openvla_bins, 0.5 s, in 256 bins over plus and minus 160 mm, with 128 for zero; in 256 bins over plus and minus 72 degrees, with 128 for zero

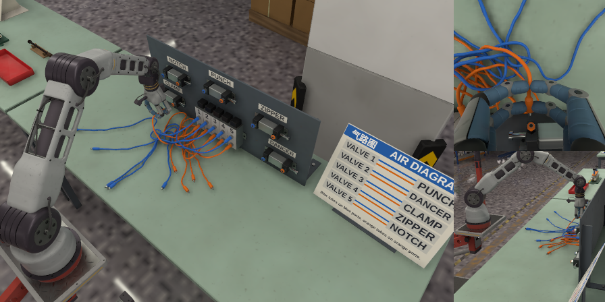R -287 -158 1505, 7 64 77, -73 -49 47, 0, tips 19 -7 129, 18 9 130, -18 10 131, -18 -12 131. Base. Camera 1089, -2 -67 -74

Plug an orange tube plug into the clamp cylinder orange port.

135 124 136 128 128 128 0 128 128 128 128 128 128 128 128 128 128 128 128 128 128 128
